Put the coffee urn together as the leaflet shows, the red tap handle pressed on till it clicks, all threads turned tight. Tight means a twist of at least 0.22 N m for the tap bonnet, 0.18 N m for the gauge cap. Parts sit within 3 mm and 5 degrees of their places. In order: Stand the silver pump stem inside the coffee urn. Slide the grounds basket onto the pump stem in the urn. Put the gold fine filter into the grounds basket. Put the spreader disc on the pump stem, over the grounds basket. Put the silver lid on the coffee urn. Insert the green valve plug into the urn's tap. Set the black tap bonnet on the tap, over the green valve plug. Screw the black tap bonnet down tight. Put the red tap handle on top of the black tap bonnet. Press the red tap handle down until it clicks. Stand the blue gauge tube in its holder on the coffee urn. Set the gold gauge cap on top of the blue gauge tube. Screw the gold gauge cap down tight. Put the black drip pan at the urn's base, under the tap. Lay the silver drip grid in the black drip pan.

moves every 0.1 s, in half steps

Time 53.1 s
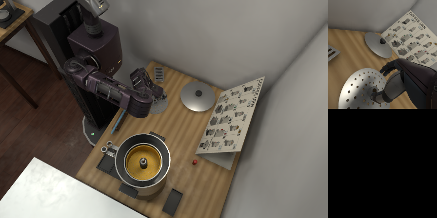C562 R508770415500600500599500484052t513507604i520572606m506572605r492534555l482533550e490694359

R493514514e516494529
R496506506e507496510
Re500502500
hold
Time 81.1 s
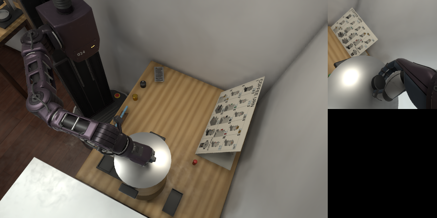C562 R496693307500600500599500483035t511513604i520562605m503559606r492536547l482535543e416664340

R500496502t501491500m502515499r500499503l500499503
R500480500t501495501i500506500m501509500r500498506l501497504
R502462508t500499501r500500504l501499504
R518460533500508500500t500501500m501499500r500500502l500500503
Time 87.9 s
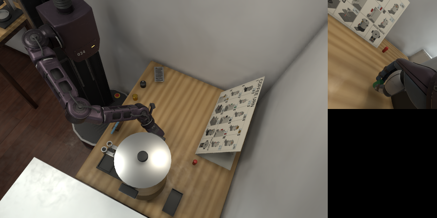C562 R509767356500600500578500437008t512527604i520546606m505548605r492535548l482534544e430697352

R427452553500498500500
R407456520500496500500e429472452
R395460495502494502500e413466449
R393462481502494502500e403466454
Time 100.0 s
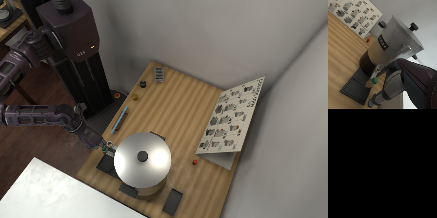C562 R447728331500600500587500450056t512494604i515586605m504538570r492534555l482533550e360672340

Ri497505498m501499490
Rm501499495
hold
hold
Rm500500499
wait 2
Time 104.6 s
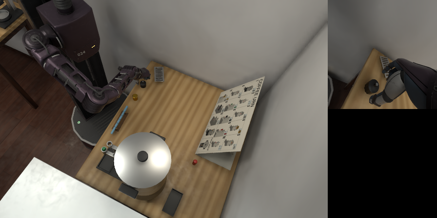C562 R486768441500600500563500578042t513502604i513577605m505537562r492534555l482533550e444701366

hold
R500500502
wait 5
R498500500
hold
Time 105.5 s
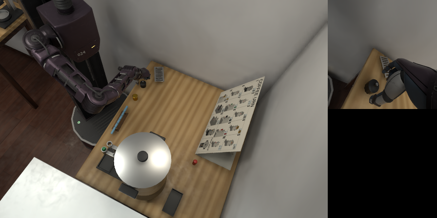C562 R486768441500600500563500578042t513502604i513577605m505537562r492534555l482533550e444702366

hold
hold
R500512500t500504500i500494500e492518502
R502524500e486532505
R502534500t500504500i500494500e483542509
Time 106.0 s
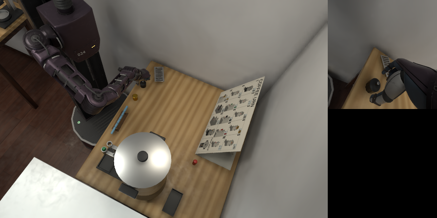C562 R486771441500600500563500578037t513504604i513572605m505537562r492534555l482533550e442705366

R502536500t500504500i500494500
R502534500i500494500
R502528500t500504500i500495500
R500516502t500504500i500495500
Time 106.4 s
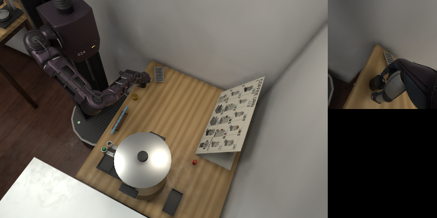C562 R486777441500600500563500578031t513508604i513566605m505537562r492534555l482533550e440710368

R500506502t500504500i500495500
Rt500504500
Rt500504500i500496500
Rt500505500i500496500
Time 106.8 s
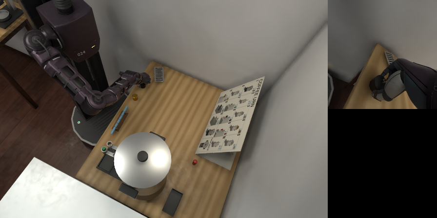C562 R486778441500600500563500578023t513513604i513560605m505537562r492534555l482533550e440711368

Rt500505500i500496500
Rt500504500
Rt501511498i501490497m500500498r500500498l500500499
Rt501518496i502483495m500500497l501500498
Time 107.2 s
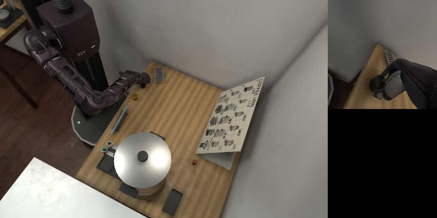C562 R486778441500600500563500578021t513515605i513560605m505537562r492534555l482533550e440711368

Rt501519495i502482494r500500497
Rt501520495i502481494m500500497l501500498
R498490498498502500500r500500498l500500498
R498470496m500500497r500500498l500500498
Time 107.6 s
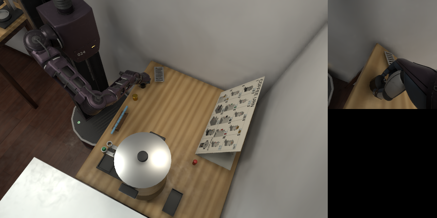C562 R486778440500600500563500578019t512516604i512558605m505537558r492533552l482533547e440710368

R491452479500506500500r500500498l500500498
R479442451500512500500
R467442426500518500500m500500498r500500498l500501498
R460446410500520500500
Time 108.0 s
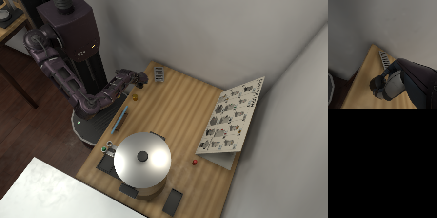C562 R483767432500600500569500573019t512516604i512558605m505537556r492533550l482533545e434705359

R458454404500522500500
R458458402500524500500m500501498r500501499l500501499e418460433
R458460402500524500500
R456460403500524502500
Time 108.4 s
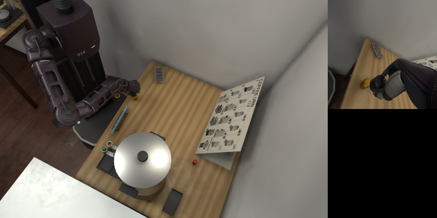C562 R474758412501600500580499560019t512516604i512558605m505537553r492534548l482535543e418698345

R456462403500524502500
R458462402500524502500r500501499
R460462402498524500500
R460460400498524500500
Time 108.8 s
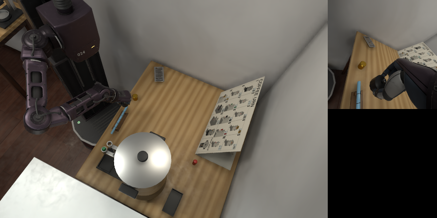C562 R466750391500600500589500546019t512516604i512558605m505538553r492535547l482535543e397689336

R458462402500522500500e403444488
R458460402500522502500
R458460402500524502500
R458460400500526502500
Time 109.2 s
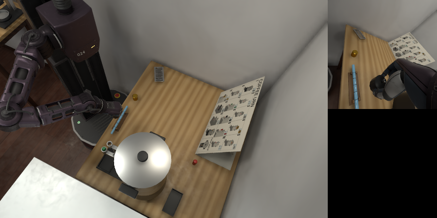C562 R458743373500600500594500533019t512516604i512558605m505538553r492535547l482535543e378678335

R458462400500524500500
R458462400498524500500
R458462402498524500500
R458460402498524502500
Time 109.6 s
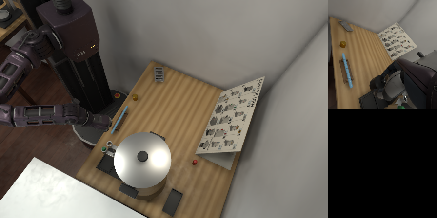C562 R449734350501600500599499514019t512516604i512558605m505538553r492535547l482535543e362673339

R472466404500522502500
R494474406500520500500
R517488423500514500500e522488493
R535498450
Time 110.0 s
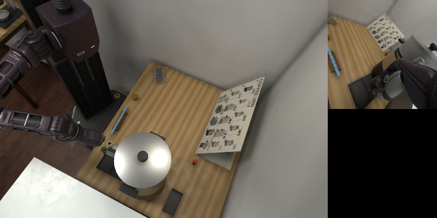C562 R445729333500600501600500502019t512516604i512558605m505538553r492535547l482535543e359672340

R534504474498502500500
R523504491
R512502497
R504500500
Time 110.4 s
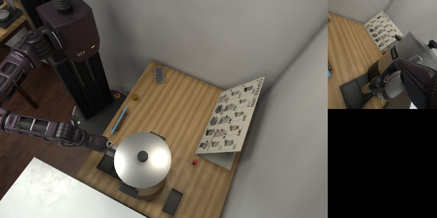C562 R451730328500600500600500500019t512516604i512558605m505538553r492535547l482535543e365671338

hold
hold
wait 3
R502498504
hold
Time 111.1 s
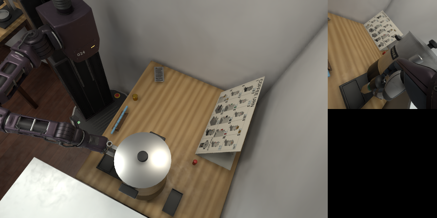C562 R452730327500600500600500500019t512516604i512558605m505538553r492535547l482535543e365671338

hold
R500498504
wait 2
R498510504
R498518504500500502500
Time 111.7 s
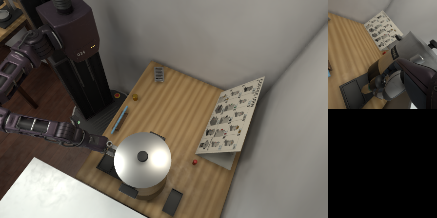C562 R451731328500600500600500500019t512516604i512558605m505538553r492535547l482535543e365671338

R498524504
R500522504
R500516504
hold
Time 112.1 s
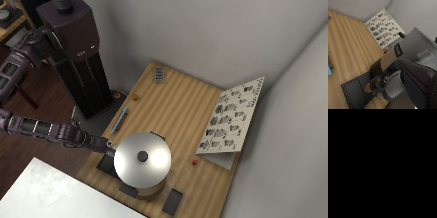C562 R451735328499600500600501500019t512516604i512558605m505538553r492535547l482535543e365673338

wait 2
R500500502
R500502502
R500506502
R500508502
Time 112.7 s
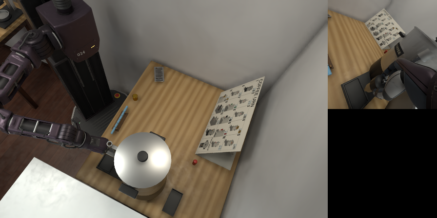C562 R451735328500600500600500500019t512516604i512558605m505538553r492535547l482535543e365673338

R500508502
R500508502
R500506504t500519495r499501500
hold
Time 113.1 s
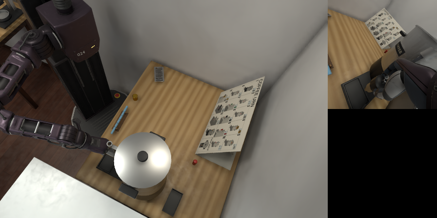C562 R451737328500600500600500500019t511517604i512559605m505538553r491536547l482535543e366674338

R500498502
R500498502
hold
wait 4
R498500502500504500500
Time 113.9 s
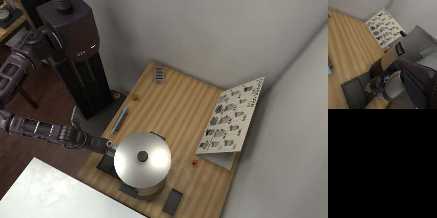C562 R451737328500600500600500500019t511517604i512559605m505538553r491536547l482535543e366674338

R498500502500524500500
R498500502500548500500
R498500502500572502500t503519496
R498500500498590502500
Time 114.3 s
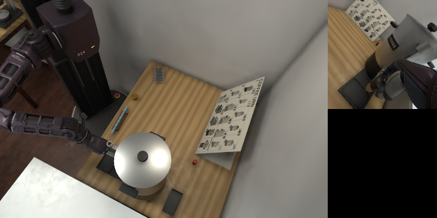C562 R451737328499600501593501464018t510518604i512559605m505538553r491536547l482535543e365674338

R498500500498602500500
R498500500498612498500
R498500500498608498500
R498500502498594500500e571492486
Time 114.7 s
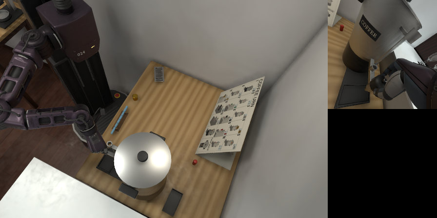C562 R451737328500600500547500411018t511518604i512559605m505538553r491536547l482535543e373677336

R500500504500582500500
R498500504500574502500
R498500502500566502500e601400506
R496498502498548502500e577420511
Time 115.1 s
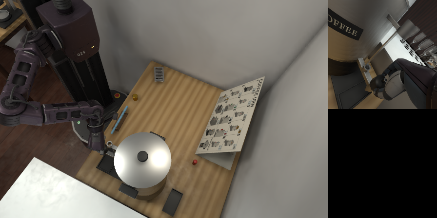C562 R451737327500600500499500400018t511517604i512559605m505538553r491536547l482535543e390664335

R496498502498528500500
R496500502500510500500e516482505
Re514484505
hold
